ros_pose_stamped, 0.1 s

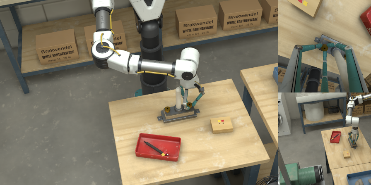R 510 41 60, 0 0 -100, -19 -98 0, 19, tips 0 -16 199, 14 8 199, -14 9 199. Camera 1693 -391 1519, -67 12 -73, 26 96 -8
pose: {position: {x: 0.5095, y: 0.0412, z: 0.0603}, orientation: {x: -0.996, y: 0.095, z: -0.001, w: 0.000}}
gripper: {position: 0.0193}
thumb: {thumb_x: 0.0000, thumb_y: -0.0159, thumb_z: 0.1986}
index: {index_x: 0.0137, index_y: 0.0077, index_z: 0.1991}
middle: {middle_x: -0.0139, middle_y: 0.0089, middle_z: 0.1989}

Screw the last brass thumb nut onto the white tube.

pose: {position: {x: 0.5091, y: 0.0406, z: 0.0610}, orientation: {x: -0.954, y: 0.300, z: 0.000, w: 0.001}}
gripper: {position: 0.0046}
thumb: {thumb_x: 0.0000, thumb_y: 0.0037, thumb_z: 0.1916}
index: {index_x: -0.0112, index_y: -0.0063, index_z: 0.1877}
middle: {middle_x: 0.0096, middle_y: -0.0061, middle_z: 0.1883}
